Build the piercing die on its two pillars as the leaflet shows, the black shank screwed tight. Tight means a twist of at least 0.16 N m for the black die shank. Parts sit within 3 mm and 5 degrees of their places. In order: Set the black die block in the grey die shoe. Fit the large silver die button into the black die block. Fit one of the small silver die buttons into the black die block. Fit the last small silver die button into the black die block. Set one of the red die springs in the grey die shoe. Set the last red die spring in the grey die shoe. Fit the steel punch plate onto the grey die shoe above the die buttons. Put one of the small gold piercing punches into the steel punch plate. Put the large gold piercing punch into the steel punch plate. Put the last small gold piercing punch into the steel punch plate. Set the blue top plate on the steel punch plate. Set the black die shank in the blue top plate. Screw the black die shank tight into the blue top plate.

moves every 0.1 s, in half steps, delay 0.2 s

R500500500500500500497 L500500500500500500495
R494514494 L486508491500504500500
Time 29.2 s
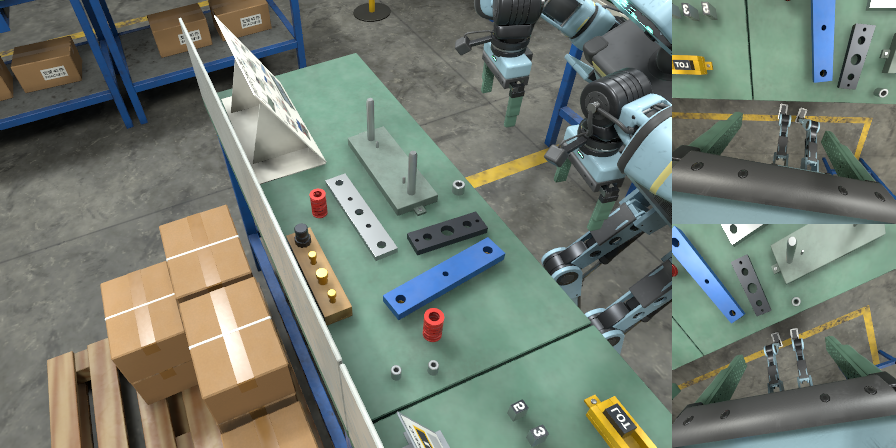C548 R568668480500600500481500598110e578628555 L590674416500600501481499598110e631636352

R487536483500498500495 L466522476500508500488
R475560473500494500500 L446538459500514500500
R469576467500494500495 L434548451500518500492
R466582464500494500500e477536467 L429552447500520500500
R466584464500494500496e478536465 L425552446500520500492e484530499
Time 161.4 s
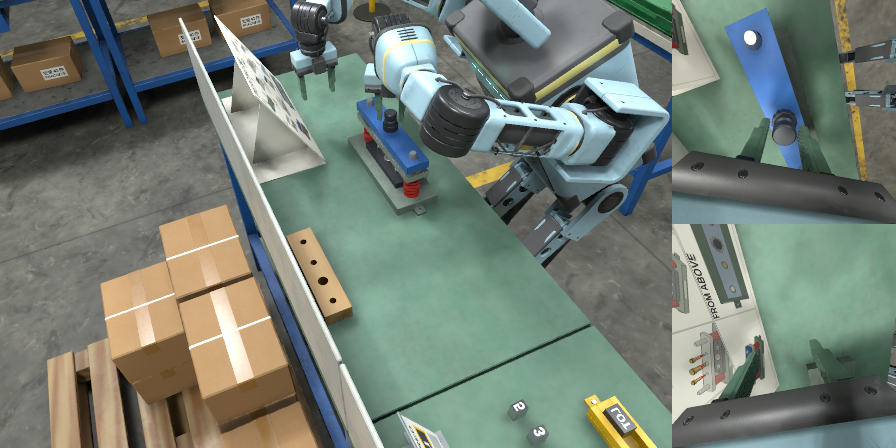C548 R471710563500600500592499538070e511655628 L516696513500600500600500492039e537643438

L500500500502390501500
L500500500500388500500e515466507
L500500500500388500500
L500498500500388500500e518464510
L502500501500388500500
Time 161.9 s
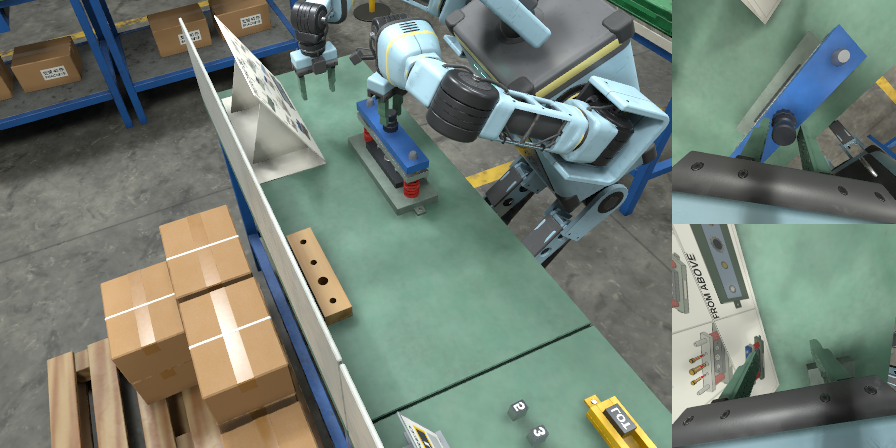C548 R471710563501600500592499538070e511655628 L516696512500600500558500581039e541635439

L500500500500388500500e521462513
L500500500502390501500
L500498500502390501500e522464516
L500500500500388500500
L500500500500392500500e524464523
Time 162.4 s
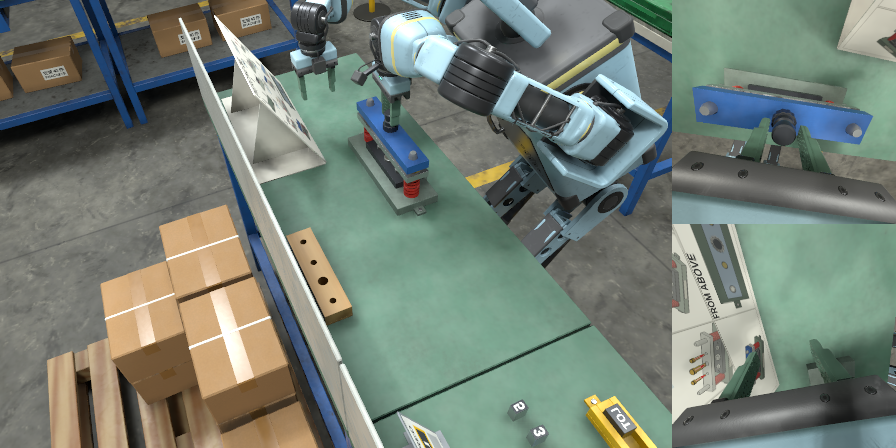C548 R471710563500600500592499538070e511655628 L516696513500600500459500591039e546625443

L500500500500426500500
L500498500500470500500
hold
L500500500500500500461
hold
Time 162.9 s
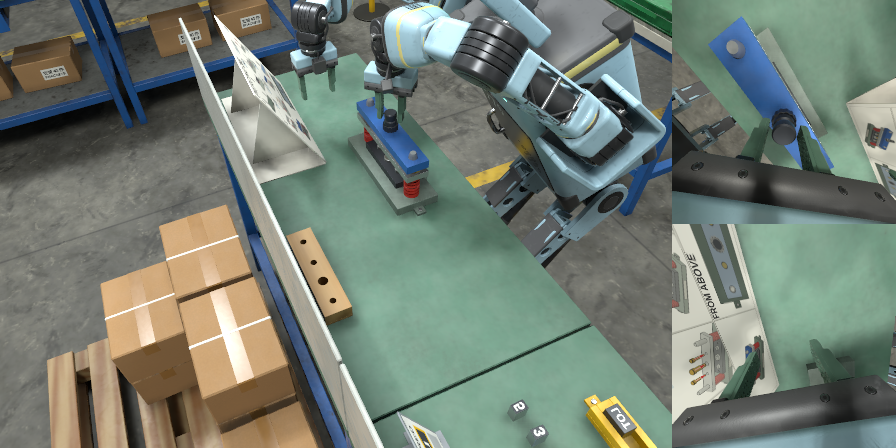C548 R471710563500600500592499538070e511655628 L516696513500600500408500538039e550618447

hold
L500500500
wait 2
L502500501500548500500e469546471
L500500500500594500500e453574457
L500502500501610498500
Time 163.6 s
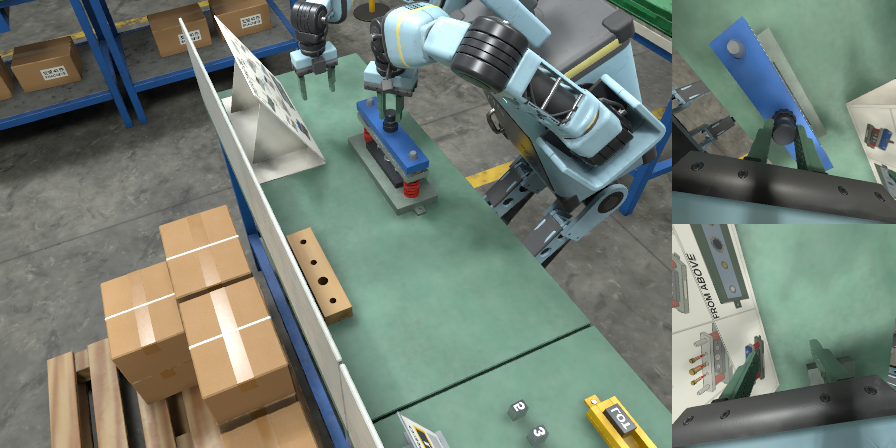C548 R471710563500600500592499538070e511655628 L516696513500600500408500538029e550618447

L500500500501610498500
L500502500500612500500e483534488
L500502500501612498500
L500502500501612498500
L500502500500612500500e485534495
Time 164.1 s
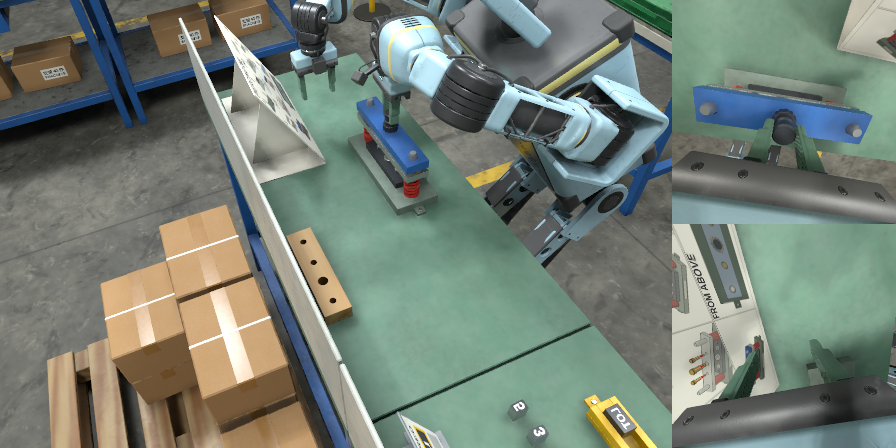C548 R471710563500600500592500538070e511655628 L516696512500600500479500598029e542633440

L500502500500612500500
L500502500498610499500e488528498
L500502500498610499500
L500502500498612499500e494516500
L500502500498610499500e497506501
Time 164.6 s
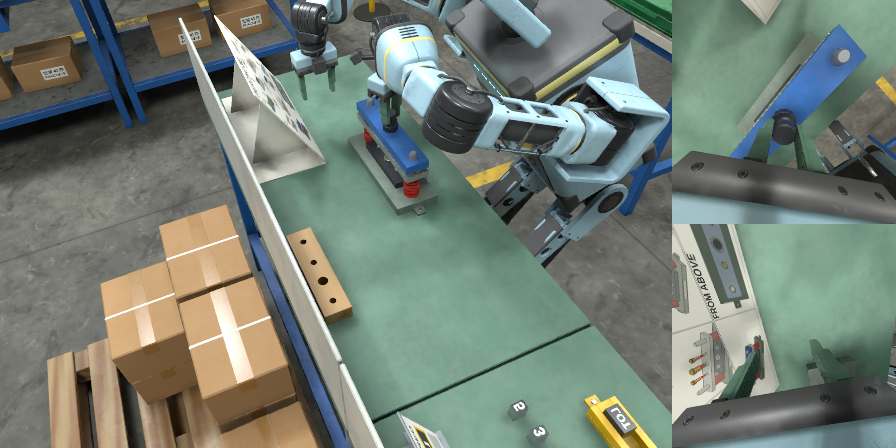C548 R471710563500600500592499538070e511655628 L516696512500600501573500568029e538642438

L500502500498606499500
L500502500498608499500
L500502500498610499500e491526503
L500502500500612500500
L500502500500612500500e493522502
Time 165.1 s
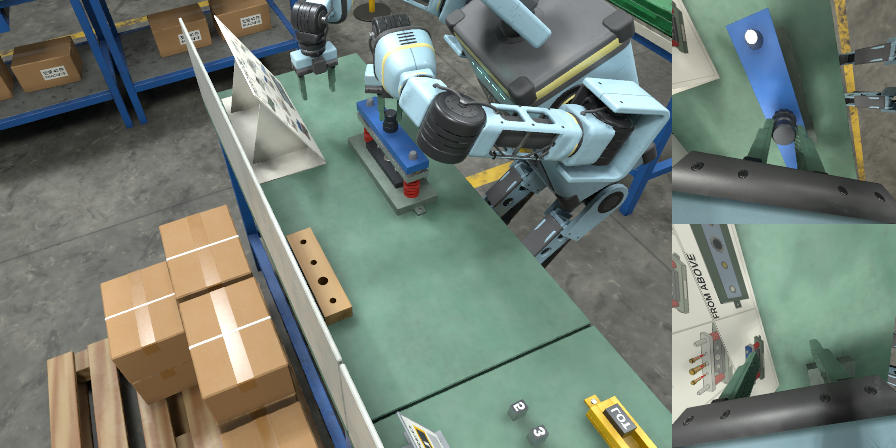C548 R471710563500600500592499538070e511655628 L516696512500600501596500473029e536647437

L500502500500612500500
L499502502499612502500e495516503
L499502502499612502500
L500502500500612500500
L500502500500612500500
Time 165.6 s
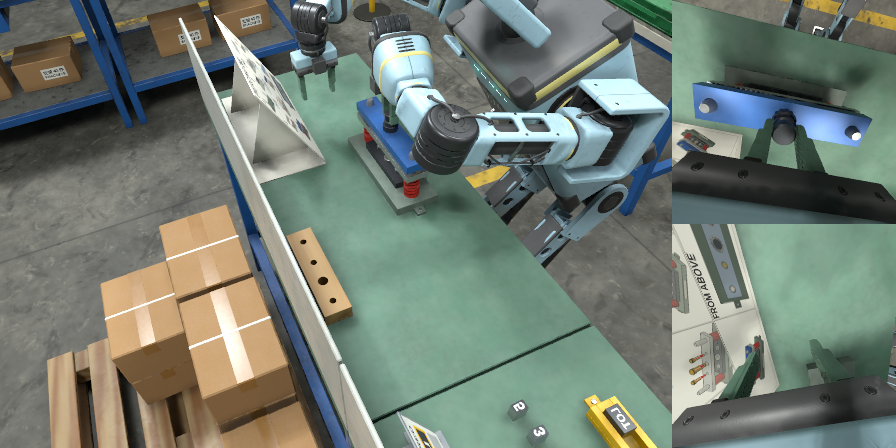C548 R471710563500600500592499538070e511655628 L516696512500600501525501403029e534653438

L500502500500612500500e495514503
L500502500500612500500
L499502502500606500510
L500502500500570500500
L500500500500528500500
